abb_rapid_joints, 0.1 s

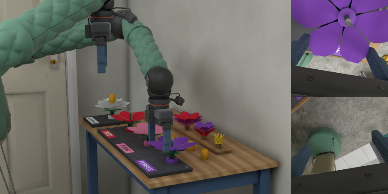R joints 116 71 -85 125 -66 108 -123, 547 -373 361, 0 0 -100, 0 -100 0, 110. L joints 104 5 -109 91 105 -72 101, 715 -222 81, -2 -1 -100, 35 -94 0, 102. Torso joints 543. Camera 611 -1721 565, 4 98 -21, 100 -4 -1
T_ROB_R: MoveAbsJ [115.5,71.5,-85.4,124.7,-66.5,108.5,-122.6], vmax, fine, tool0;
T_ROB_R: g_MoveTo 110.0;
T_ROB_L: MoveAbsJ [104.5,4.8,-109.0,90.5,105.5,-71.9,101.0], vmax, fine, tool0;
T_ROB_L: g_MoveTo 101.9;
Set_torso [542.6];

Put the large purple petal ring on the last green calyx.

T_ROB_L: MoveAbsJ [104.4,4.9,-109.1,90.7,105.3,-71.7,101.1], vmax, fine, tool0;
T_ROB_L: g_MoveTo 110.0;
